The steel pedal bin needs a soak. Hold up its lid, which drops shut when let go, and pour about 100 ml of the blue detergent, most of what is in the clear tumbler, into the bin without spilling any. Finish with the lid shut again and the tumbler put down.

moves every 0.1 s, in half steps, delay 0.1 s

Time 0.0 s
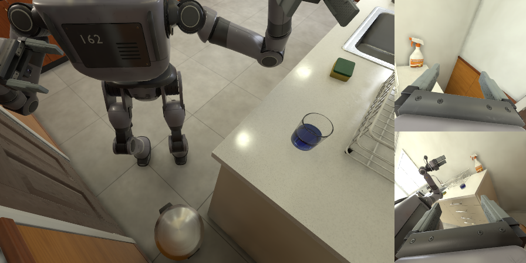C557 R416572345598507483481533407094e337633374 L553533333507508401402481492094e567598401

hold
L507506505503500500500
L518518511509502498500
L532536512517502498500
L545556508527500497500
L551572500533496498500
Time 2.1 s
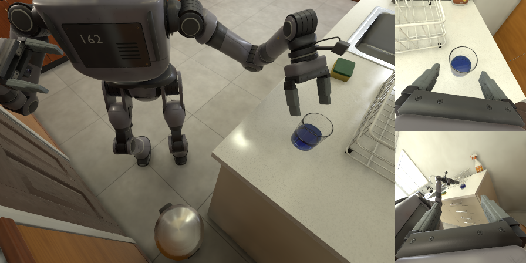C557 R416572345598507483481533407094e337633374 L582599338527571435408500461094e560617417

hold
L500504497
L503518482501498499500
L506534465
L511546455
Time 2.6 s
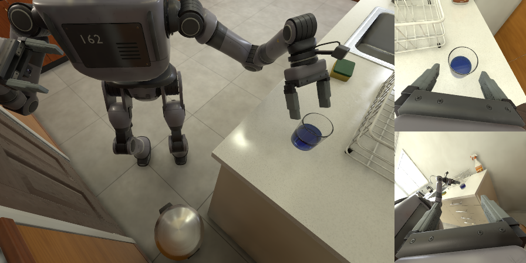C557 R416572345598507483481533407094e337633374 L583601335528572436408500460094e560617417

L513552451
L514546456
L512536465
L509524476
L506516486
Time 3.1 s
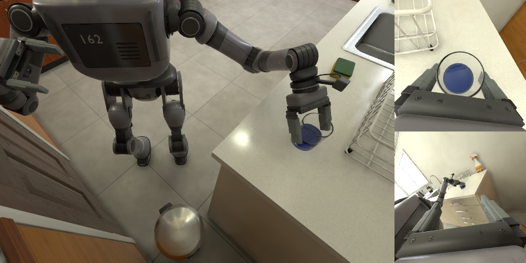C557 R416572345598507483481533407094e337633374 L586613325528572437408500460094e559617416

L505508493
hold
hold
L499500501500500500460
L499500501500500500460
L500500500500500500460
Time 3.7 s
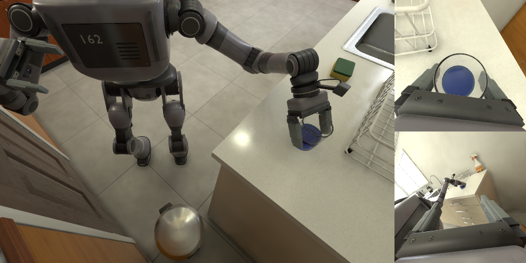C557 R416572345598507483481533407094e337633374 L587615323528572436408500460094e559618415

L499500499500500500460
L500500500500500500490
L500500500500500500490
L500500500500500500490
hold
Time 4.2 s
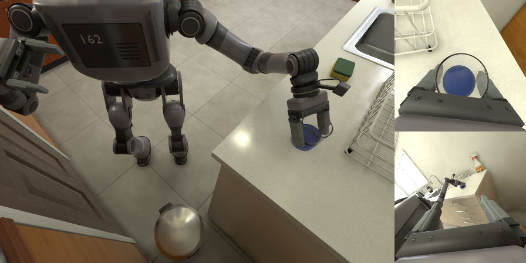C557 R416572345598507483481533407094e337633374 L587615323528572436408500460082e559618415

hold
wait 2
R506514492503500503460 L493484501500504500500
R514530482505502506460 L484468503500508500500
R526552472508504509460 L464450505499518499500
R536570463512504513500 L441446509500528500500
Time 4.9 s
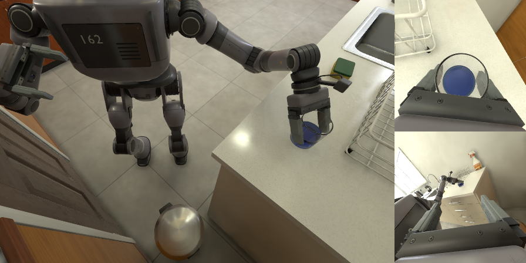C557 R417575343598510482480534408094e338633374 L585612323526572435407500463082e560617415

R542582457517506517500 L426450513500532500500
R544584456519506518460 L420462512500534500500
R545586460522506518460 L417472512500536500500
R546588465523506520500e529508490 L416478510500536500500
R547590472526504523500e533506486 L413484513500536500500
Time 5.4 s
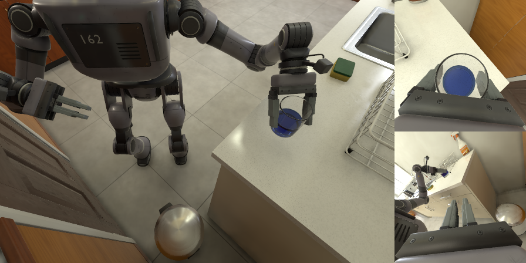C557 R430599331594529481469546417014e342636374 L563600326504572430400500495082e562614414

R545590479524504524500e532502482 L410492513500538500500
R545590487523504525500e532502482 L407498513500538500500
R544590496521504530500 L403504511501536501500
R542590503517502531500 L399512512501536501500
R538590507512502532500 L397522514499536501500
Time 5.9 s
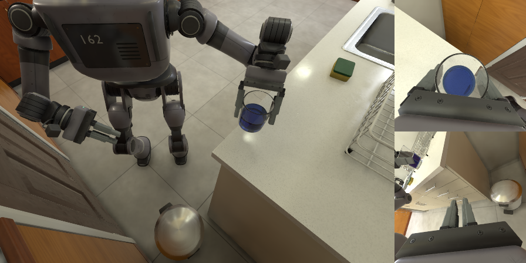C557 R443624327583555488454554429014e351637370 L538600329480572434404501529082e561614413

R535594509509500535500 L399530512499534501500
R532596512502500536500 L400540511500532500500e483524493
R526596509496498535500 L406550508500526503500e480528496
R521598506494498535500 L412558506500522503500e480530502
R516598500489496533500 L420568504500520500500
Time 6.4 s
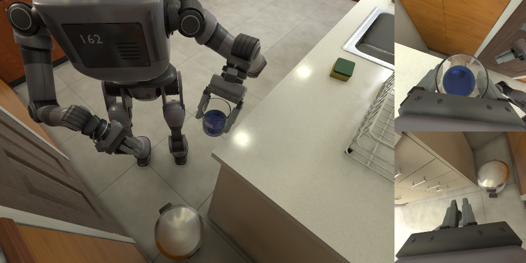C557 R452651329561579490439538431014e360637367 L511611332462572442417500555082e558619411

R510596494484494530500 L430574503500514500500
R501596486479494527500 L442582501499510501500
R489592475475494523500 L452590497
R474574464472492511500 L466594495
R462554457474490501500 L478598493501498501500
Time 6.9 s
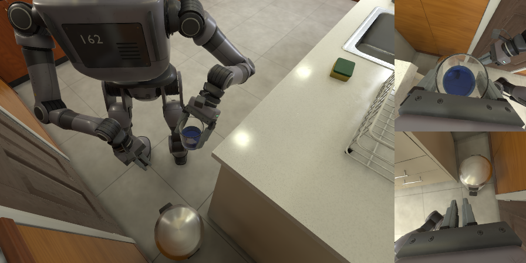C557 R452677325540589477437508423014e366637367 L495634332456571446423501563082e550629416

R464530462482494497500 L495600491501494501500
R474510477489496494500 L509600492500492500500
R487502488 L524594494500492500500
L533580495501492499500
L531556496
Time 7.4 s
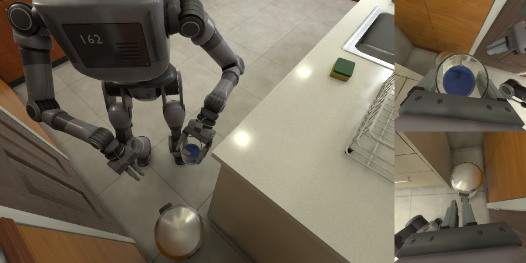C557 R445683318543584468441500419014e358638369 L496661329459571444419500559082e543635427

L523532499
L514514501500498500500
hold
hold
L500498500
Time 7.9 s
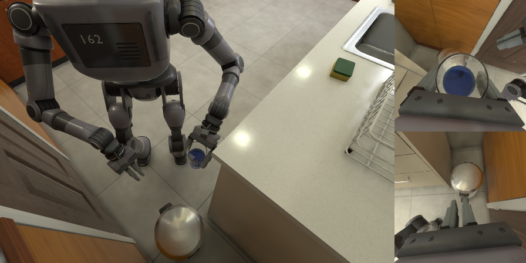C557 R445682318543584468441500420014e358638369 L501667329460572443418500558082e542634430

hold
hold
hold
R499504501e501508507 L500502500e494508502
R499512501e501516507 L500510500e496514501
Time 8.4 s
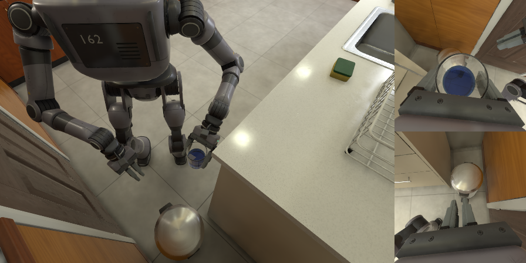C557 R445682318543584468441500420014e358638369 L500667329460572443418500558082e542634430

R500520500e500522503 L501518501e499520501
R500526497e499528499 L501524501e501528501
R500534500e499536499 L499532501e501536501
R500542500e499540501 L500540500e500540500
R500548500e500542503 L500546500e499540501
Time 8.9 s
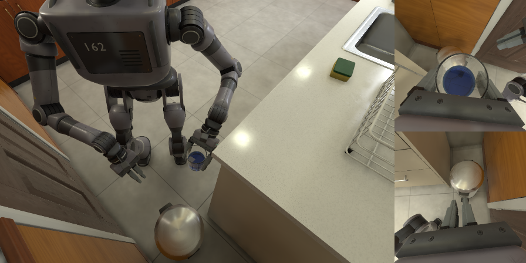C557 R445690318543584468441500420014e358644370 L500675329460572443418500558082e541641430

R500548500e500542503 L500548500e499540501
R500544500e499540501 L501544501e501540501
R500542500e499542501 L501540501e501540501
R500540500e499540501 L500536500e500540500
R500540500e500540500 L500536500e500540500
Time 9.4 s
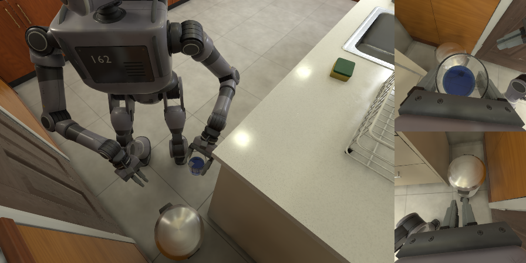C557 R445703318543584468441500420014e358656370 L501688329460572443418500558082e541653430

R500538500e499540499 L500536500e503540500
R500538500e499540499 L500538500e503540500
R500542500e499542501 L500540500e500540500
R500540500e499542501 L501540501e501540501
R500540500e499542501 L501540501e501542501
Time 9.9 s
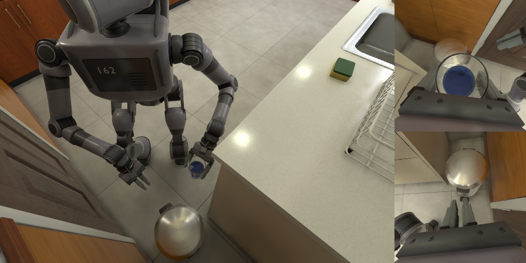C557 R445714318543584468441500420014e358667370 L500699329460572443418500558082e541664430

R500540500e500542500 L500538500e500542500
R500542500e499540501 L500540500e500540500
R500540500e500540500 L500538500e500540500
R500538500e500540500 L499536501e501540501
R500540500e499540501 L500538500e501540501
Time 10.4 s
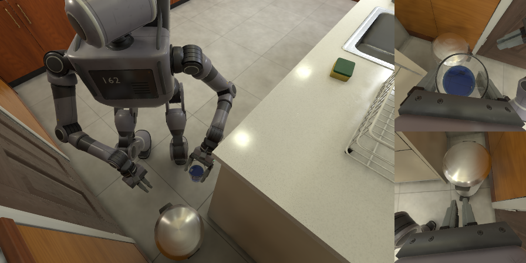C557 R445725318543584468440500420014e358678370 L501710329460572443418500558082e541675430

R500540500e500540500 L501538501e501538501
R500542500e499540501 L501538501e501540501
R501536501e499540499 L500534500e501540499
R500540500e500542500 L500540500e500542500
R500542500e499542501 L500540500e500540500
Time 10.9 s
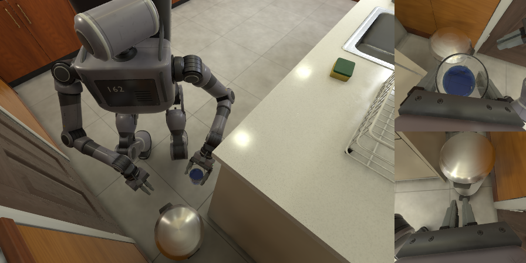C557 R445736318543584468441500420014e358690370 L501721329460572443418500558082e541686430

R500544500e499542501 L500540500e501540501
R500540500e499542501 L500540500e501540501
R500538500e497540500 L500538500e501540501
R500538500e499540499 L500536500e501540501
R500542500e499542501 L501538501e501540501
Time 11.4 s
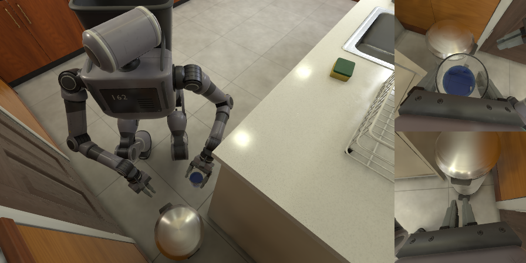C557 R445748318543584468441500420014e358701370 L500733329460572443418500558082e541698430

R500540500e499542501 L501538501e501540501
R500534500e499540499 L500532500e501540499
R500524500e497534497 L500522500e503536497
R500518500e499524499 L500514500e501524499
Re500510500 L500508500e500510500
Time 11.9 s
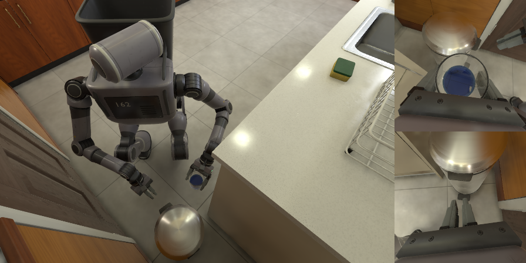C557 R445756318543584468441500420014e358712370 L501741329460572443418500558082e541709430

L500502500
R500502500
hold
hold
hold
R504512496497500497500
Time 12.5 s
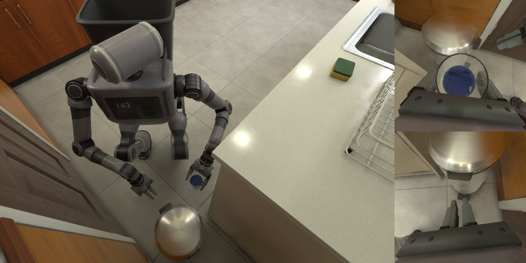C557 R445758318543584468441500420014e358713369 L500743329460572443418500558082e541710430

R513526491496502496500
R522544483493504493500
R530554476492504491500
R531554472492502491500e534506499
R533546471493502493500e534494484
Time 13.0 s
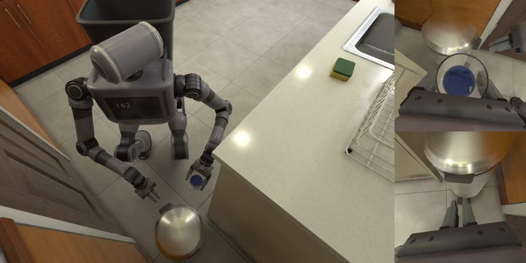C557 R450766314547581464439500421014e363715371 L500743329460572443418500558082e541710430

R529532472495502494500e534490481
R524516473496502496500
R517500480
R511482485
R506460489500498500500
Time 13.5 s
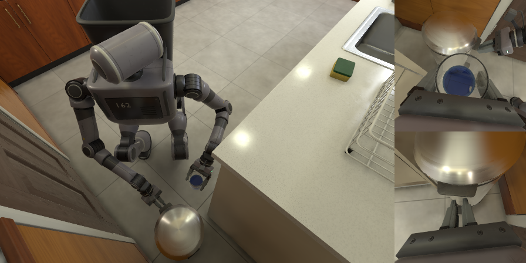C557 R457774308550577460438500422014e371713368 L500743329460572443418500558082e541710430

R506440492 L499498499
R509420486499498499500 L492498491501498504500
R514404477497498497500 L483500483504494510500
R519398470495498494500 L468502470506490519500
R523402466493498493500 L457502455510486526500
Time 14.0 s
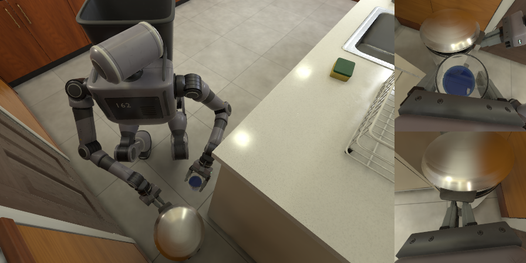C557 R459759305550577461439500421014e369710363 L499743328459571443418498557082e540712428

R529408461492498491500 L451502447512484529500
R532408455492498488500 L448502447512482529500
R536414450491500487500 L449500449512482529500
R539418441487502485500 L449500449515484529500
R542424436483502481500 L451500447517484528500
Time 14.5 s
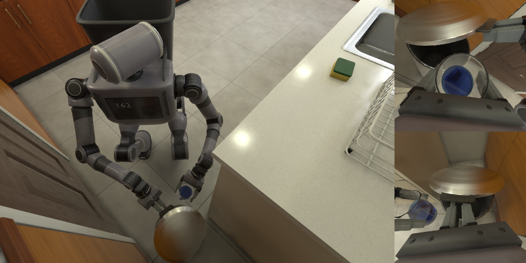C557 R466733295557570457440500420014e373702355 L486744315450565443414471543082e527720414

R544430432482502476500 L449500446518484529500
R545440430482504476500 L449498446518484529500
R544452435482504476500 L451498447517486528500
R533468450484504482500 L455498452518488527500
R522482467488504487500 L460496455517488525500
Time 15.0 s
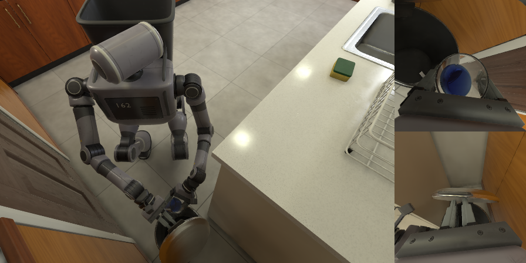C557 R478715277568550446438500422014e385694350 L472744300441559446421442523082e514723399

R509492484 L469496466513490518500
R502498496 L481498479509494510500
L492498491
hold
hold
